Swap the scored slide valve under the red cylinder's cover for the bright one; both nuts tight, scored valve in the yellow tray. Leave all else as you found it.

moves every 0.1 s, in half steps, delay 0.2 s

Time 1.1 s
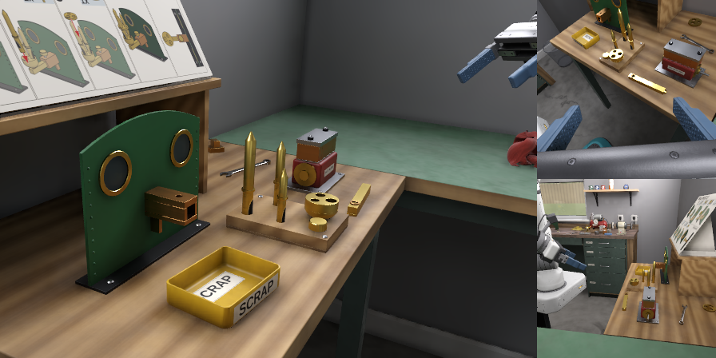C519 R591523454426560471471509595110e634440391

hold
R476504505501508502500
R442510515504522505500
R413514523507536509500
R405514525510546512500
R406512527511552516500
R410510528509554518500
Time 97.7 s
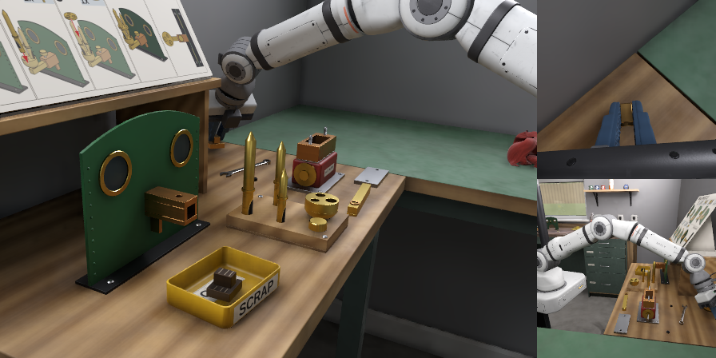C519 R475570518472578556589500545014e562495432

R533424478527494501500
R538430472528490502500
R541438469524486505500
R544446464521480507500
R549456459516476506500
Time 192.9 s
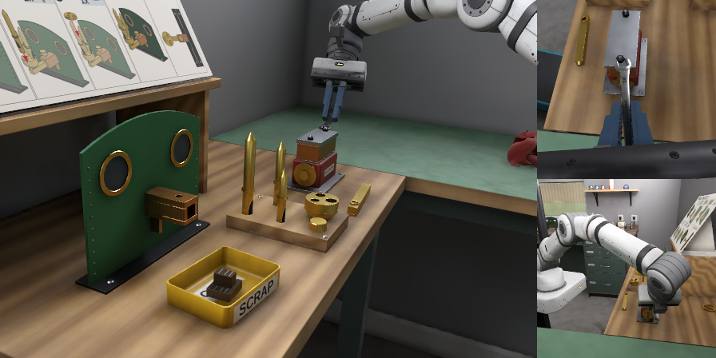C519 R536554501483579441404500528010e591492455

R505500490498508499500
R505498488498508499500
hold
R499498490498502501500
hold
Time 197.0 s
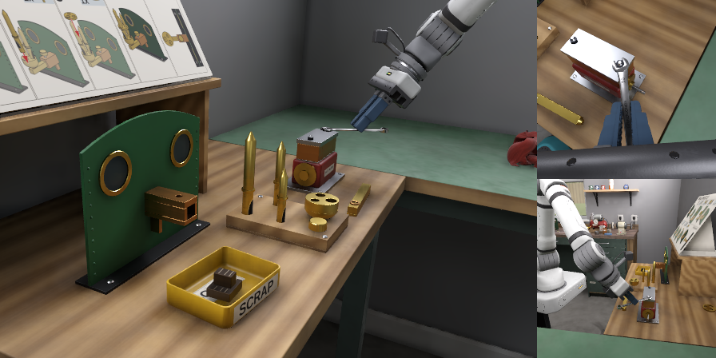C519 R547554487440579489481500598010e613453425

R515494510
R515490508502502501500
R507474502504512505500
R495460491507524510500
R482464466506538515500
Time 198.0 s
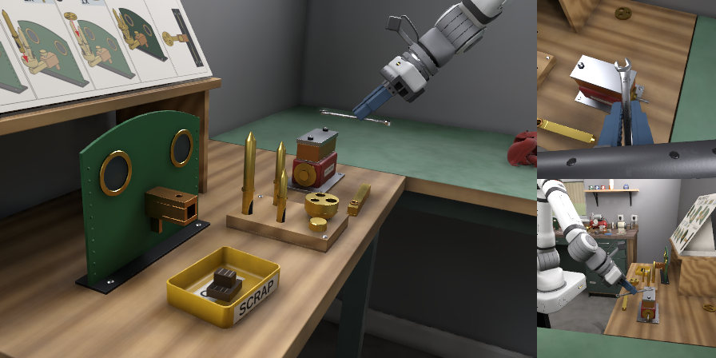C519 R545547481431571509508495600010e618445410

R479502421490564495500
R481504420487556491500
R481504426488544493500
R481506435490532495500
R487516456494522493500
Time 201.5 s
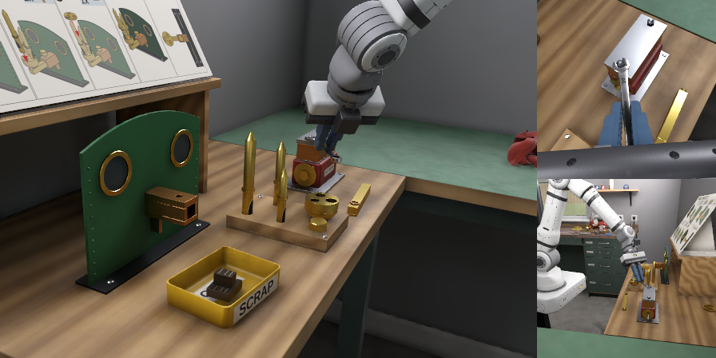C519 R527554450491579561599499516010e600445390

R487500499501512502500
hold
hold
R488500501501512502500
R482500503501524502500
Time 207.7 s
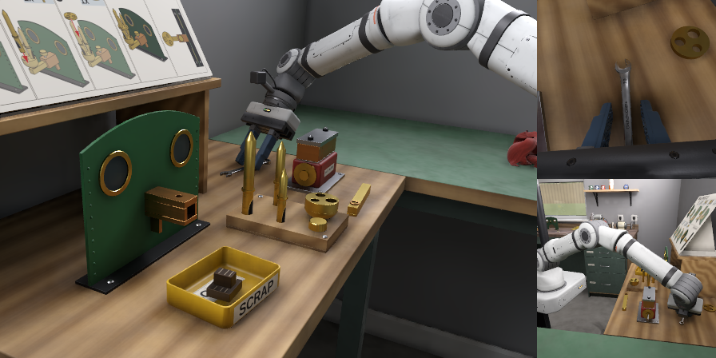C519 R495577488460579453424500565036e575499448

R503458497
R510428493
R520410482
R535404471
R547402460
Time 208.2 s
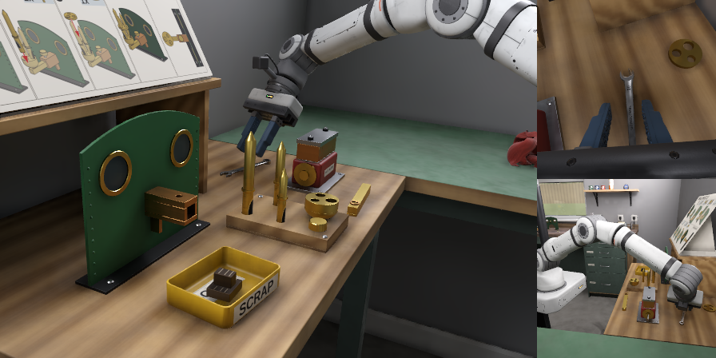C519 R496568487460579453424500565036e576495447

R554404455
R553408453
R550416458
R545424462499498498500
R539436468
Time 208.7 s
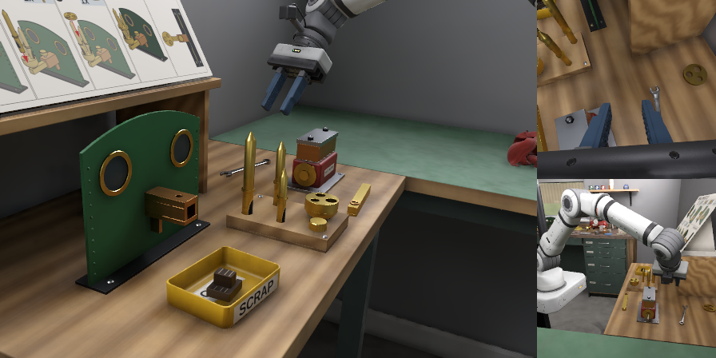C519 R508544477459579453424499565036e586472436

R532446472
R522462481
R512482490
hold
hold
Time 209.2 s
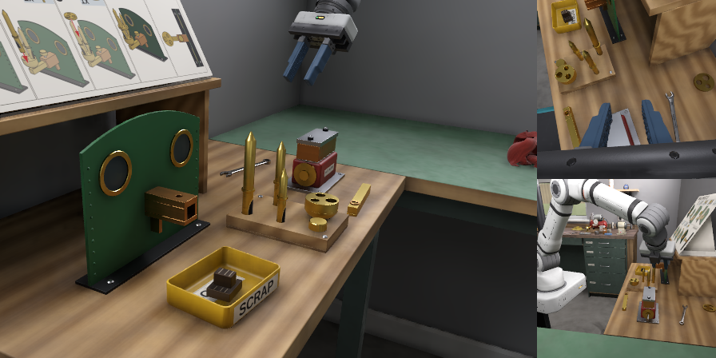C519 R516530470460579453424500565036e595461427

hold
hold
hold
hold
hold
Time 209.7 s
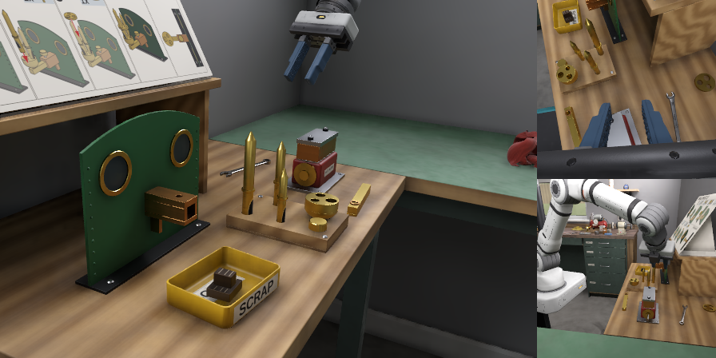C519 R516530470461579453423500564036e595460427

hold
hold
hold
hold
hold
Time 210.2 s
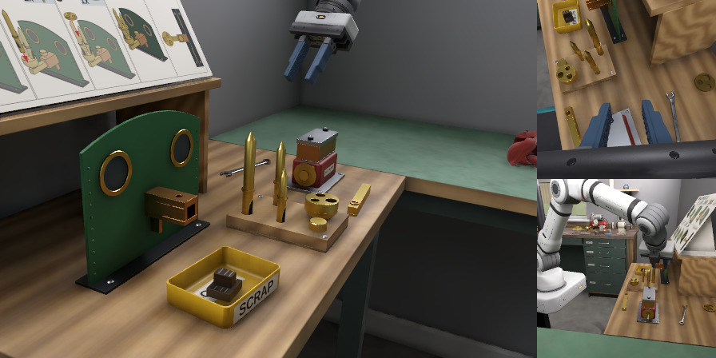C519 R516530470461579453423500564036e595461427

done
